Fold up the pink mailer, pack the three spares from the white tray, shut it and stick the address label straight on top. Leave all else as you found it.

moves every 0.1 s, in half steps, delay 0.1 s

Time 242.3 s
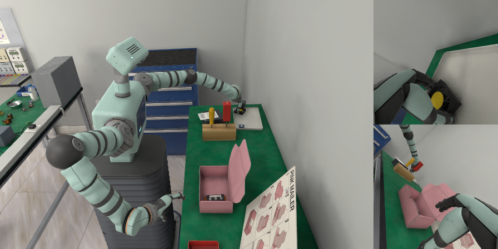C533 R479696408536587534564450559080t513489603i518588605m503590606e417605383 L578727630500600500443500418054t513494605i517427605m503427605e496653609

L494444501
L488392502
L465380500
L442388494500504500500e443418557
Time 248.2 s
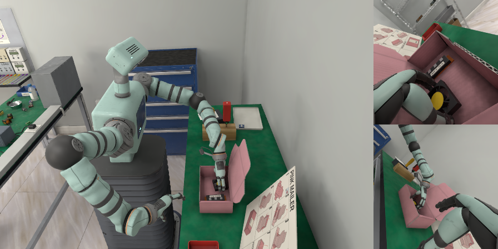C533 R479696408536587534564450559080t513489603i518588605m503590606e417605383 L527727466500600500488500599060t512497604i517425606m503425605e506666558

Li500494500
Lt501505500
hold
hold
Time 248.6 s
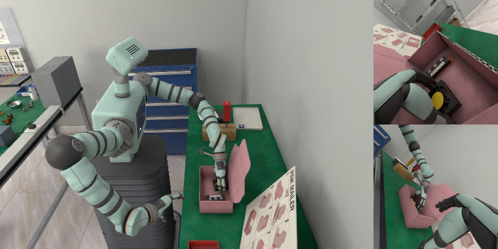C533 R479696408536587534564450559080t513489603i518588605m503590606e417605383 L527727466500600500488500599075t513505604i518418606m503417605e506666558

hold
Lt500499500
hold
L498498502
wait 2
L498496502
hold
L498486502
L498438502e513458506
L497388505500498500500e521426515
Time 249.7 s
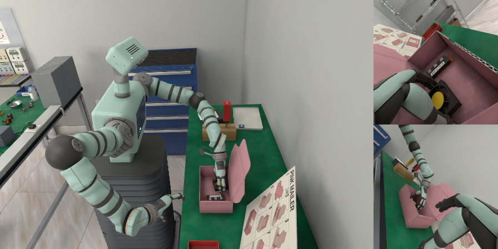C533 R479696408536587534564450559080t513489603i518588605m503590606e417605383 L527726466500600500488500599074t513504604i518418606m503417605e506665558

L492372522500494500500e518418533
L485376545498490502500e512418557
L479394577497482505500
L473414602497476505500
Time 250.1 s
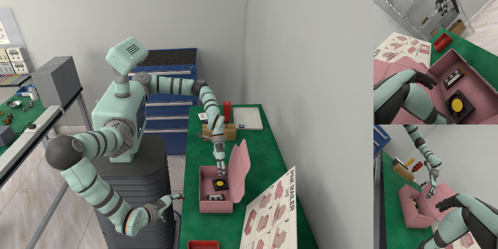C533 R479696408537587534564450559080t513489603i518588605m503590606e417605383 L526701470500600499483501599074t513504604i517418606m503417605e510648566

L469424615497472505500
L469426617497472507500
L472428619497472507500
L476432620499472506500
